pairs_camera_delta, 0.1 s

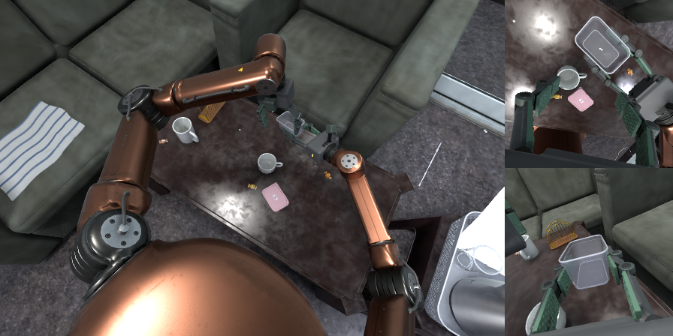R 147 -155 887, -59 -56 58, 78 -59 23, 55. L 93 -140 792, 20 48 86, 90 25 -34, 100. Camera 1367, 0 -36 -93

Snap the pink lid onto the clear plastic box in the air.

R: position x=+0 y=+0 z=+0 rotation rx=+0.1 ry=+0.1 rz=+0.0 grip=-23 | L: position x=-14 y=+31 z=-10 rotation rx=+0.0 ry=-7.7 rz=-9.9 grip=-2
